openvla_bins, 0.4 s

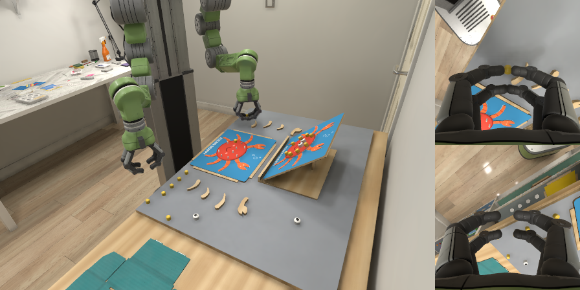R -231 75 865, 6 85 53, 87 -31 39, 19, tips 18 -17 130, 18 17 130, -18 17 131, -18 -18 131. L 135 -117 1192, 7 84 53, 99 -12 6, 8, tips 18 12 130, 18 -12 130, -18 -6 130, -18 5 131. Base. Camera 580, -6 -85 -53

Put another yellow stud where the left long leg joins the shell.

128 128 128 128 128 128 37 128 128 128 128 128 128 128 128 128 128 128 128 117 176 52 121 30 68 0 128 128 128 128 128 128 128 128 128 128 128 128 128 128 128
